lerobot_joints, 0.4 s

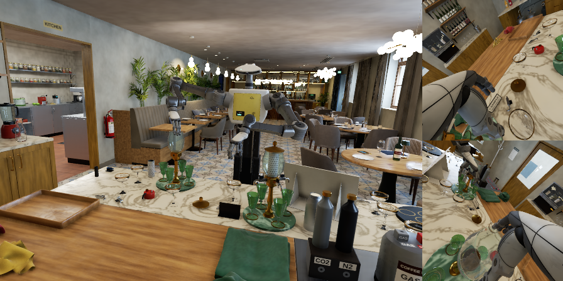R joints 73 105 -90 128 92 -29 1, 517 -425 390, 0 -1 -100, 80 60 0, 104, tips 8 -14 131, 25 112 135, 7 117 133, -11 117 129. L joints 53 35 -62 111 34 -75 56, 638 23 298, 0 0 -100, -91 42 0, 77, tips 11 -4 134, 26 -97 136, 7 -98 135, -11 -44 71. Torso joints 924. Base. Camera 2116 298 702, -94 -28 -21, -29 96 3
{"right_j1.pos": 73.4, "right_j2.pos": 105.2, "right_j3.pos": -90.4, "right_j4.pos": 128.0, "right_j5.pos": 91.7, "right_j6.pos": -29.3, "right_j7.pos": 0.8, "right_grip.pos": 100, "right_thumb_x.pos": 8.4, "right_thumb_y.pos": -13.7, "right_thumb_z.pos": 130.9, "right_index_x.pos": 24.8, "right_index_y.pos": 112.0, "right_index_z.pos": 134.9, "right_middle_x.pos": 6.5, "right_middle_y.pos": 116.6, "right_middle_z.pos": 133.4, "right_ring_x.pos": -11.2, "right_ring_y.pos": 117.3, "right_ring_z.pos": 129.1, "left_j1.pos": 53.2, "left_j2.pos": 35.2, "left_j3.pos": -61.9, "left_j4.pos": 110.8, "left_j5.pos": 33.6, "left_j6.pos": -75.1, "left_j7.pos": 55.8, "left_grip.pos": 74, "left_thumb_x.pos": 11.0, "left_thumb_y.pos": -4.1, "left_thumb_z.pos": 133.9, "left_index_x.pos": 26.1, "left_index_y.pos": -97.0, "left_index_z.pos": 135.6, "left_middle_x.pos": 7.3, "left_middle_y.pos": -98.0, "left_middle_z.pos": 135.0, "left_ring_x.pos": -10.6, "left_ring_y.pos": -43.5, "left_ring_z.pos": 71.3, "t1.pos": 924.3, "forward.pos": 0.0, "left.pos": 0.0, "turn_left.pos": 0.0}

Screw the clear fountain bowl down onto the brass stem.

{"right_j1.pos": 77.4, "right_j2.pos": 98.2, "right_j3.pos": -87.2, "right_j4.pos": 111.6, "right_j5.pos": 132.4, "right_j6.pos": -50.4, "right_j7.pos": -61.1, "right_grip.pos": 100, "right_thumb_x.pos": 7.8, "right_thumb_y.pos": -13.8, "right_thumb_z.pos": 131.4, "right_index_x.pos": 24.7, "right_index_y.pos": 117.3, "right_index_z.pos": 131.8, "right_middle_x.pos": 6.5, "right_middle_y.pos": 116.6, "right_middle_z.pos": 133.4, "right_ring_x.pos": -11.2, "right_ring_y.pos": 117.4, "right_ring_z.pos": 129.1, "left_j1.pos": 53.2, "left_j2.pos": 35.2, "left_j3.pos": -62.0, "left_j4.pos": 110.8, "left_j5.pos": 33.6, "left_j6.pos": -75.0, "left_j7.pos": 55.7, "left_grip.pos": 75, "left_thumb_x.pos": 11.2, "left_thumb_y.pos": -4.2, "left_thumb_z.pos": 133.9, "left_index_x.pos": 26.0, "left_index_y.pos": -96.9, "left_index_z.pos": 135.5, "left_middle_x.pos": 7.3, "left_middle_y.pos": -98.1, "left_middle_z.pos": 135.0, "left_ring_x.pos": -10.6, "left_ring_y.pos": -43.2, "left_ring_z.pos": 70.6, "t1.pos": 925.2, "forward.pos": 0.0, "left.pos": 0.0, "turn_left.pos": 0.0}
